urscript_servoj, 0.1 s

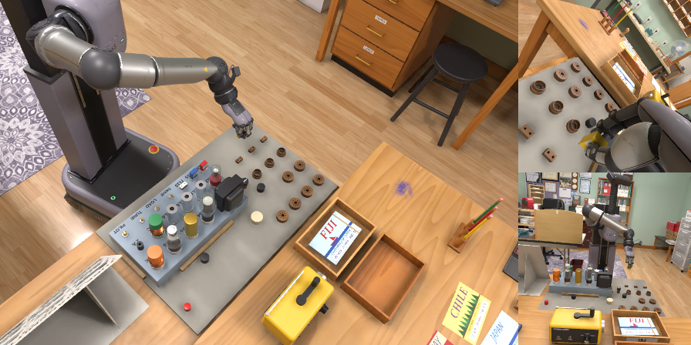R joints 115 24 57 98 -109 -64 96, 562 -32 156, 1 0 -100, 97 -26 1, 7, tips 13 28 104, 20 48 105, 5 48 105, -8 36 47. Torso joints 686. Base. Camera 864 -747 1089, -17 54 -82, 89 44 11
servoj([2.0150, 0.4134, 0.9963, 1.7137, -1.9099, -1.1243, 1.6752])
rq_move(232)
set_thumb([0.013, 0.028, 0.104])
set_index([0.020, 0.048, 0.105])
set_middle([0.005, 0.048, 0.105])
set_ring([-0.008, 0.036, 0.047])
set_torso([0.686])
set_base([0.000, 0.000, 0.0000])

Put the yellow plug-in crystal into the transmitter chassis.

servoj([2.1186, 0.6605, 0.9387, 1.9176, -1.9479, -1.1221, 1.6030])
rq_move(255)
set_thumb([0.015, 0.042, 0.100])
set_index([0.019, 0.042, 0.103])
set_middle([0.004, 0.040, 0.101])
set_base([0.000, 0.000, 0.0001])
